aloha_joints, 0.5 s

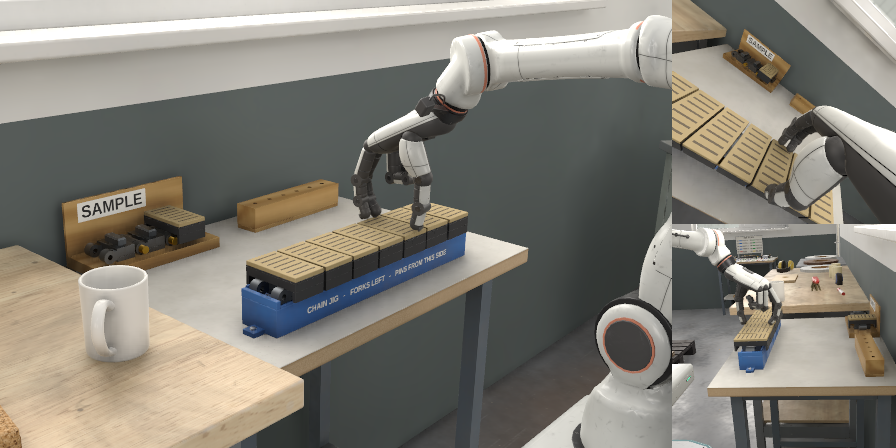R joints 8 -20 119 -7 52 -25, 518 -23 115, -1 1 -100, 100 -1 -1, 75, tips 20 19 178, 34 117 179, 9 114 179, -14 57 94, -31 56 85. Torso joints 309. Base. Camera -295 1049 538, 63 -71 -32, -75 -66 2
[0.141, -0.341, 2.077, -0.116, 0.905, -0.431, 0.55, 0.020, 0.019, 0.178, 0.034, 0.117, 0.179, 0.009, 0.114, 0.179, -0.014, 0.057, 0.094, -0.031, 0.056, 0.085, 0.309, 0.000, 0.000, 0.000]

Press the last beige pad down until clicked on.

[0.163, -0.464, 1.965, -0.205, 1.176, -0.511, 0.74, 0.021, 0.006, 0.176, 0.034, 0.127, 0.177, 0.009, 0.128, 0.178, -0.014, 0.057, 0.094, -0.030, 0.056, 0.085, 0.310, 0.000, 0.000, 0.000]
